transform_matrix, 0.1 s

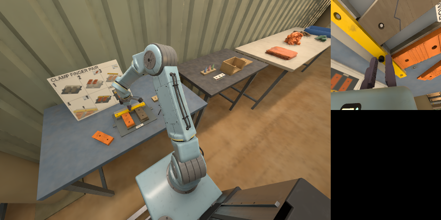R 566 70 65, -1 0 -100, -91 42 1, 19. Base. Camera 5 142 635, 55 -36 -76, -55 -84 0
matrix: -0.421 -0.907 -0.011 0.566 -0.907 0.421 0.003 0.070 0.002 0.012 -1.000 0.065; gripper: 0.019
base: 0.000 0.000 0.000

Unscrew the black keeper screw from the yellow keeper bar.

matrix: -0.803 -0.596 -0.003 0.569 -0.596 0.803 0.002 0.074 0.001 0.003 -1.000 0.065
